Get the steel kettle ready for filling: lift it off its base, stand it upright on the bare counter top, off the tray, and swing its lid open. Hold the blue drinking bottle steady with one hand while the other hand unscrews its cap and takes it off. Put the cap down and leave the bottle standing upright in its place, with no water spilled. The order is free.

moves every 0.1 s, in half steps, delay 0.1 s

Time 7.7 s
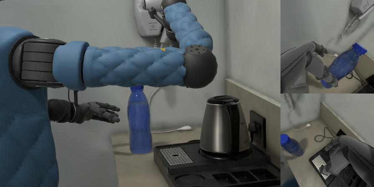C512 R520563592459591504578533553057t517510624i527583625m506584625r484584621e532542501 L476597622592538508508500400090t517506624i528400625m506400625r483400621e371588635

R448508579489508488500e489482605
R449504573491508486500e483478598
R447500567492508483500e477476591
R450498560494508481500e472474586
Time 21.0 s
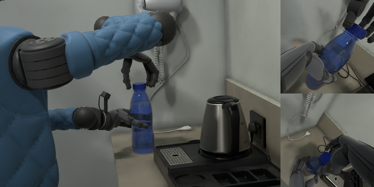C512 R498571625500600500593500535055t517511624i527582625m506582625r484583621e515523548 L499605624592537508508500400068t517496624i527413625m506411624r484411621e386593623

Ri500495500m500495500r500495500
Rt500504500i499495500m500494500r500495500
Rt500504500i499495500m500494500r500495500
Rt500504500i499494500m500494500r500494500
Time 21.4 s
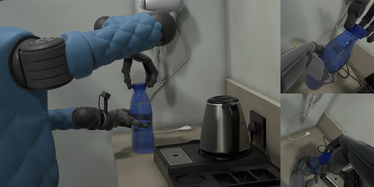C512 R498571625500600500593500535042t517516624i526575625m506575625r485576621e515523548 L499605624592537508508500400068t517496624i527413625m506411624r484411621e386593623

Rt500504500i499494500m500499500r501494500
Rt500499500i499494500r501494500
Rt501513498i499493498m500495498r500494500
Rt502524494i499488496m500492497
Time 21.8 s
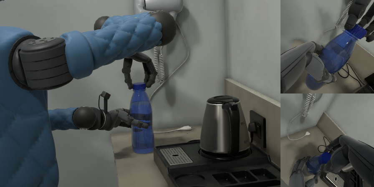C512 R498571625500600500594500535039t517517624i526571625m506573625r485569621e515523548 L499605624592537508508500400068t517496624i527413625m506411624r484411621e386593623

Rt501519496i499492497m500494498
Rt502520496i499489498m500494499
R498496498500492500500t502522495i499487497m500492498
R498496498500476500500t502524494i499485497m500491498
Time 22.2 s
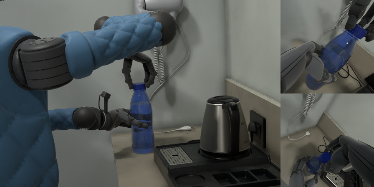C512 R498571625500600500593500538035t517520623i526571625m506573625r486566621e515523547 L499605624592537508508500400068t517496624i527413625m506411624r484411621e386593623

R498496498500460500500t502526493i499484496
R498496498500446500500t501529491i499482495m500490497e526500461
R498496498500436500500t499532490i498480494m500490497
R495496497500430502500t496534489i498478494
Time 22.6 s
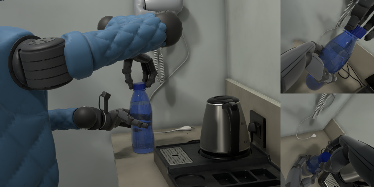C512 R498571625501600499572500569034t524521623i526572625m506570624r486566621e520523539 L499605625592538509510500400068t518496624i527413625m506411624r484411621e386593623

R495496497500432502500t493533489i498478493
R497496497502442500500
R498496498502460500500e513506475
R500496498500482500500m500487496
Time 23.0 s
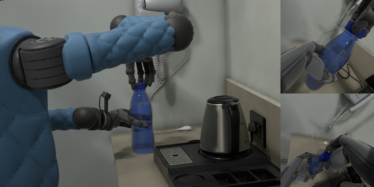C512 R497571624500600500541499591034t516522623i526571625m506573625r486566621e525526531 L499605624592538509509500400068t517496624i527413625m506411624r484411621e386593623

hold
hold
R500496498500472500500
R500496498500444500500t505532489i499480494
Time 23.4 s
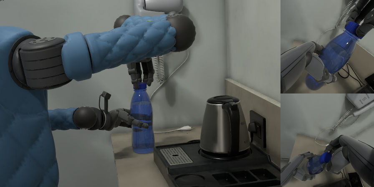C512 R497571624500600500528500596034t513522623i526571625m506574625r486566621e525526530 L499605624592538508509500400068t517496624i527413625m506411624r484411621e386593623

R501496496500432500500
R499496496498426500500
R500496498498424500500
R500496498500424500500t506532489 Lt501461494i499521498
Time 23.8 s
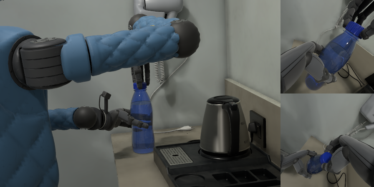C512 R497571624500600500481500598034t514522623i526571625m506574625r486566621e527531527 L499605624592538508509500400068t517496624i527413625m506411624r484411621e386593623

R500496498500424500500e488538536
R500496498500420500500
R498496498500418500500
R498496498498426500500
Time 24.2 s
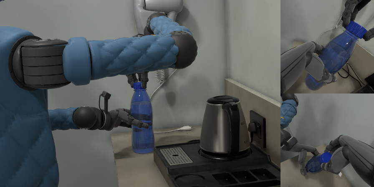C512 R498571624500600501424500565034t516522623i526571625m506574625r486566621e523537536 L499605624592538508509500400068t517496624i527413625m506411624r484411621e386593623

R496496499498442500500
R496496499500470500500
hold
hold
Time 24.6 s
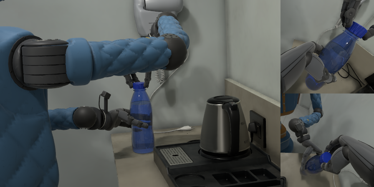C512 R498571624499600501410499543034t516522623i526571625m506574625r486566621e520538542 L499605625592538508508500400068t517496624i527413625m506411624r484411621e386593623

hold
Rt503520495i499487497m500491498
Rt500503500i500498500m500498500
Rt500499500i500501500m500501500r500501500
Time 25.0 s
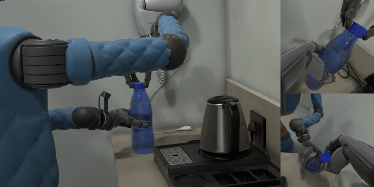C512 R498571624499600500410499543035t516521623i526571625m506574625r486566621e520538542 L499605624592538508508500400068t517496624i527413625m506411624r484411621e386593623

Rt500499500i500501500m500502500r500502500
Rt500499500i500502500m500502500r500503500
Rt500498500i500502500m500502500r500503500
Rt500493500i501507500m500506500r499510500
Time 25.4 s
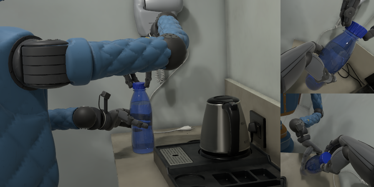C512 R498571624500600500410499543041t516518624i526574625m506576625r486568621e520538542 L499605624592538508508500400068t517496624i527413625m506411624r484411621e386593623

Rt500492500i501508500r499511500
Rt501495500i500505500m500503500r499510500
Rt501499500m500500499
R498498498500508500500i500499500
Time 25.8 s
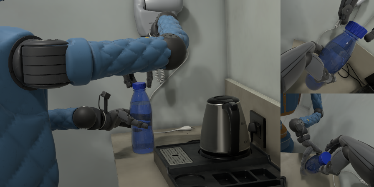C512 R498571624500600500410499543053t516512624i527581625m506581625r485579621e520538542 L499605624592538508508500400068t517496624i527413625m506411624r484411621e386593623

R498498498500530498500t500501500
R498498498500552498500t500501500
R496498499500566500500e524492454
R496498499500572502500
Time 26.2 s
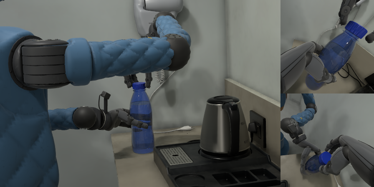C512 R498571624501600500425501567051t517513624i527580625m506580624r484581621e524537534 L499605624592538508508500400068t517496624i527413625m506411624r484411621e386593623

R496496499500576502500
R496498501500578500500
R496496501500578500500
R496496501500578500500
